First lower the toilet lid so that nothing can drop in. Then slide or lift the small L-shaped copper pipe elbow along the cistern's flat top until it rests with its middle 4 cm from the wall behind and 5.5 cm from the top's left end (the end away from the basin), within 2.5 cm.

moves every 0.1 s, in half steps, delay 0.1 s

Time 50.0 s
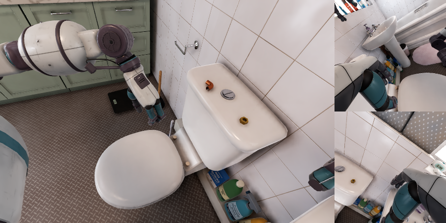C551 R568541269500600500593500537119t521486652i530630654m506630655e591498155 L494609338502600506424498565046t521475653i530409655m506409655e364578345

L583444543501482499500
L584444544500482497500
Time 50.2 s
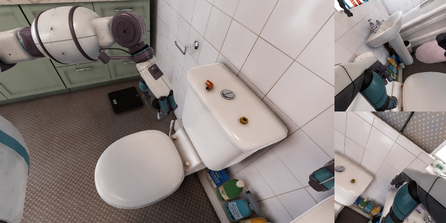C551 R568541269500600500593500537119t521486652i530630654m506630655e591498155 L505601343500600508420496559046t521475653i530409655m506409655e377567358

L586448545500482497500
L587450547501482499500
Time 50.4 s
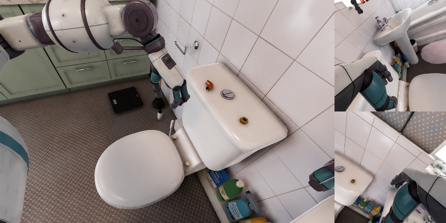C551 R568541269500600500593500537119t521486652i530630654m506630655e591498155 L512597347500600507417496555046t521475653i530409655m506409655e381564362

L587454550501482499500
L587456550500482497500
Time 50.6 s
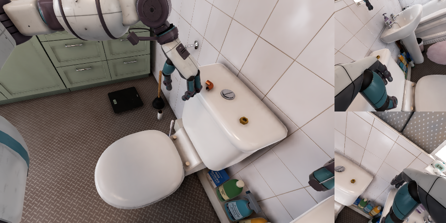C551 R568541269500600500593500537119t521486652i530630654m506630655e591498155 L522591352499600508413495550046t521475653i530409655m506409655e389554368

L589460551500482497500
L590464552500482497500
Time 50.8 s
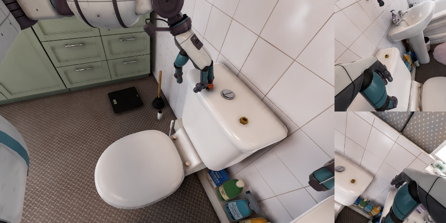C551 R568541269500600500593500537119t521486652i530630654m506630655e591498155 L531586357499600507410496544046t521475653i530409655m506409655e396544372

L583472548500484497500
L573482545501486499500
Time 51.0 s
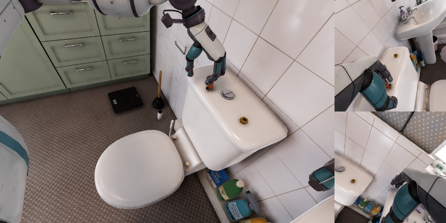C551 R568542269500600500593500537119t521486652i530630654m506630655e591498155 L543582364498600507407496537046t521475653i530409655m506409655e408528376

L558490537503490497500e550456507
L545496528501494496500
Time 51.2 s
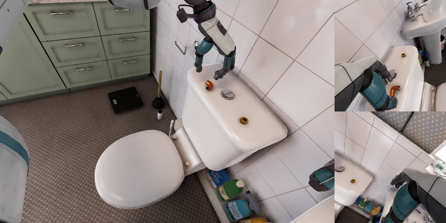C551 R568541269500600500593500537119t521486652i530630654m506630655e591498155 L549581367498600507406495533046t521475653i530409655m506409655e412524376

L525502517
L509502508
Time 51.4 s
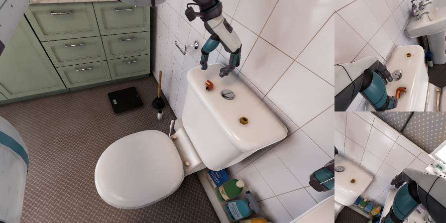C551 R568541269500600500593500537119t521486652i530630654m506630655e591498155 L553580369498600507405496532046t521475653i530409655m506409655e417520377

L500502503
hold
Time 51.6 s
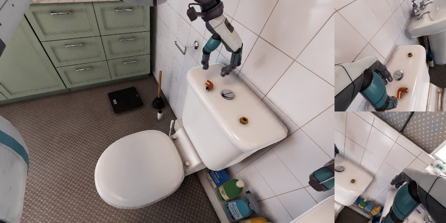C551 R568542269500600500593500537119t521486652i530630654m506630655e591498155 L553580370499600507405497532046t521475653i530409655m506409655e418520377

hold
hold
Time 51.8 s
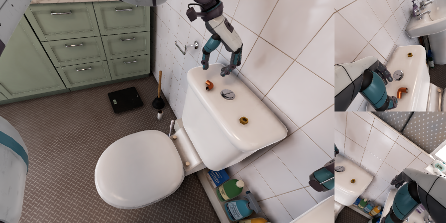C551 R568541269500600501593500537119t521486652i530630654m506630655e591498155 L553580370499600507405497532046t521475653i530409655m506409655e418520377

hold
L499502501
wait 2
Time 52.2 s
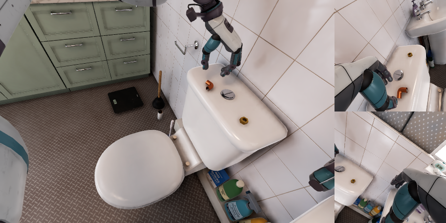C551 R568541269500600501593500537119t521486652i530630654m506630655e591498155 L553580370499600507405497532046t521475653i530409655m506409655e417520377

L498516493
L496532486500498500500
